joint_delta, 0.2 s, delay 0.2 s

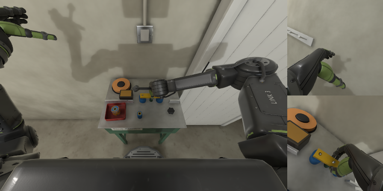R joints 89 27 -109 116 -139 77 -79, 457 -53 64, 1 -1 -100, 100 -1 1, 27, tips 15 24 124, 24 66 125, 6 66 125, -10 43 56, -22 42 51. L joints 29 47 18 140 30 -81 85, 461 347 443, 88 -38 -30, -48 -77 -43, 96, tips 15 12 123, 21 -106 124, 4 -106 125, -13 -107 122, -28 -104 102. Torso joints 463. Base. Head 0 54. Camera 95 2 562, 58 0 -81, 0 -100 0

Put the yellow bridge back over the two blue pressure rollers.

R498500498499497495497502t500498500i500502500m500502500r500500500l501499500 L501500499499499500500500
